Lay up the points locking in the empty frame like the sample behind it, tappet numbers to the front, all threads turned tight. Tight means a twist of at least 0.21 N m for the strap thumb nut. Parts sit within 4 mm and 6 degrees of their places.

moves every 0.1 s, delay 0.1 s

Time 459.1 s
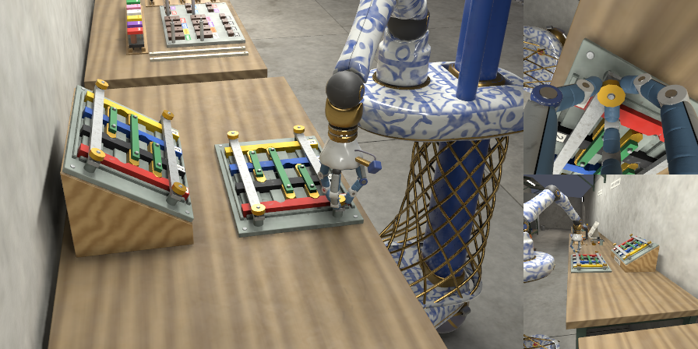C530 R538685538500600500400500504022t500481647i517510647m484511647e572579598

R500499501501560499500
R501499502501559500500t500508497i489495495m510492495
R501499502501559500500t500501500i500500501m500501500
Rt500499500i501501500m499501500
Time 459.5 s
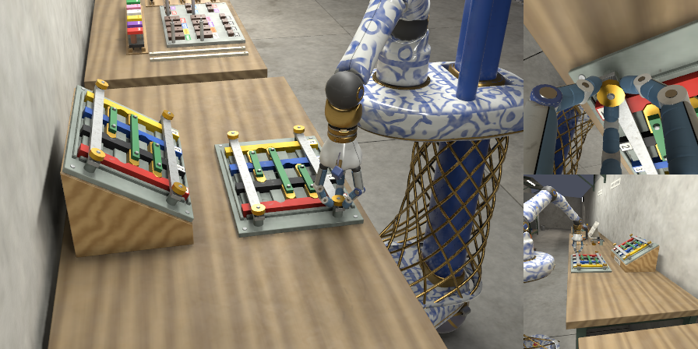C530 R538685538500600500440500580023t500480647i518510647m484511647e578580595

R501499501500486500500t500499499m498501500
R500500501500452500500t500499499i500501499m498501500
R500499501499441500500t500498499i501501499m498501500
R500499500499440500500t500493500i506503499m494503500
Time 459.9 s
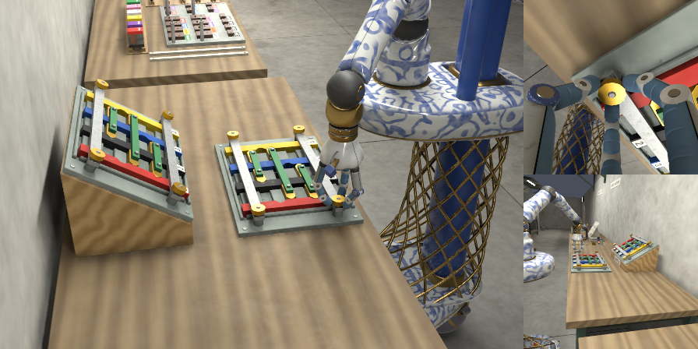C530 R538685538500600500429500570028t500479647i520511647m482512647e577579596

R500500500499440501500
R500500500499440501500t500496500m496501500
R500499500500440500500i501501500
R500499500500441500500
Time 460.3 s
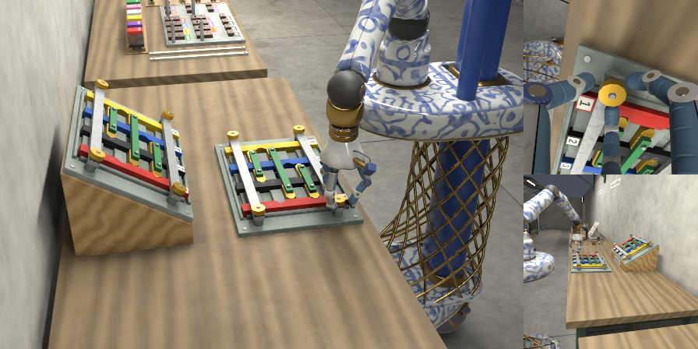C530 R538685538499600500401499488040t500472647i525514646m477515647e570578599

R500500500499441500500i499500500
R500500500499440500500
R499499500500440500500
R500499500500441500500
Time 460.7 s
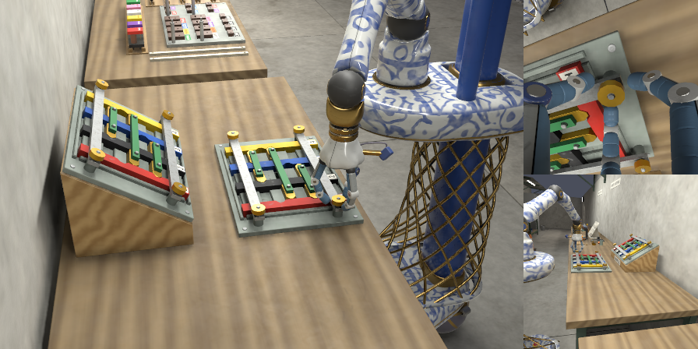C530 R539685538500600500458500409040t500472647i524514646m476514647e562579603

R500500500499441500500
R500501500499441500500
R500501500500441501500
R500500500500440501500
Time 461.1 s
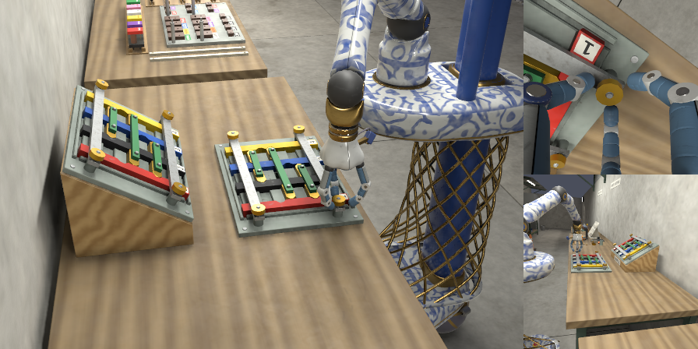C530 R539685538500600500544500410040t500472647i524514646m476514647e556580605

R500499500500440500500
R500500501499441500500t500505500i497498500m505497499
R500501500499441500500
R500500500500454500500t500505500i496498500m505497500
